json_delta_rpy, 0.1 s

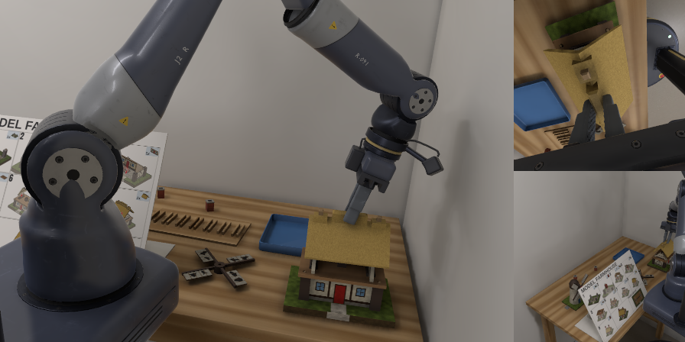R 354 -329 993, -4 28 -96, -99 -15 0, 13. Base. Camera -396 -392 1305, 90 29 -32, 32 -94 6

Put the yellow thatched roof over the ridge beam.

{"arm": {"position": {"x": 0.3, "y": 0.7, "z": 0.1}, "grip": 0.06}}
